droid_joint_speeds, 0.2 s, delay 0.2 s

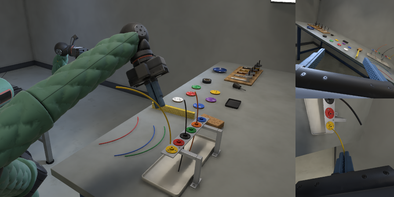R joints 35 142 -9 104 -80 115 -34, 294 -718 1125, -17 -61 -78, 39 -77 51, 3. L joints 73 22 -17 113 -105 74 20, 706 59 1066, 47 -88 -7, -87 -48 15, 110. Torso joints 185. Camera -203 -1061 1408, 72 56 -41, 62 -78 2

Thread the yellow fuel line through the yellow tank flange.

[0.00, 0.00, 0.00, 0.00, 0.00, 0.00, 0.00, 1.00, 0.00, 0.00, 0.00, 0.00, 0.00, 0.00, 0.00, 0.00, 0.000]
